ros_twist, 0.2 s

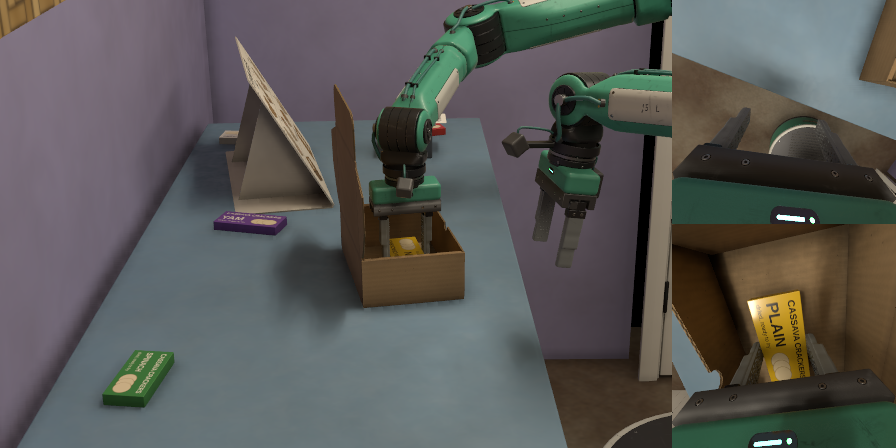R 659 -16 39, 0 0 -100, 100 -3 0, 56. L 515 278 151, 17 0 -99, -1 -100 0, 86. Base. Camera 1005 1595 727, -13 -92 -36, -99 16 -4

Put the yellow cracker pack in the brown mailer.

right_twist: {linear: {x: -0.004, y: -0.001, z: -0.059}, angular: {x: 0.03, y: -0.01, z: 0.00}}
right_gripper: {position: 0.073}
left_twist: {linear: {x: 0.000, y: 0.000, z: 0.000}, angular: {x: 0.00, y: 0.00, z: 0.00}}
left_gripper: {position: 0.086}
cmd_vel: {linear: {x: 0.000, y: 0.000}, angular: {z: 0.00}}
